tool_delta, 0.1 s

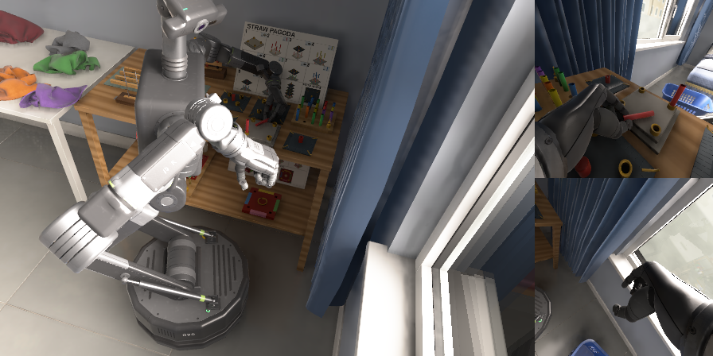R 26 629 622, 0 100 0, 98 0 21, 23, tips 15 20 125, 15 73 125, 7 44 74, -10 40 66, -22 39 59. L 81 966 1335, -39 71 -59, -72 17 67, 1, tips 15 -34 124, 16 -57 126, 7 -44 68, -10 -41 61, -21 -40 55. Base. Camera 1757, 6 70 71, 100 -8 0

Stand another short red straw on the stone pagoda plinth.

R500500500500500500500t500500500i500500500m500500500r500500500l500500500 L505499495500499501499t501494498i501505498m500500499r500499499l500500500
